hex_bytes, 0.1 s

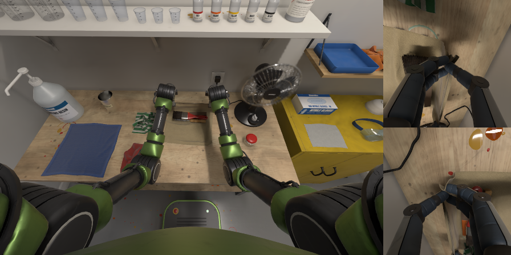R 121 691 601, 0 98 22, -6 22 -97, 0, tips 0 -6 144, 12 6 145, -12 4 146. L -119 688 606, 0 98 22, -4 -22 98, 0, tips 0 5 145, 12 -5 147, -12 -4 147. Base. Head 0 58. Camera 1677, 0 85 53, 100 0 0

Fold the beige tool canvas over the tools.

8038407E48467FA800FFF8008008008008008008008008007FA7BC7ED7B37FD800FFF800800800800800800800800800800800800800800
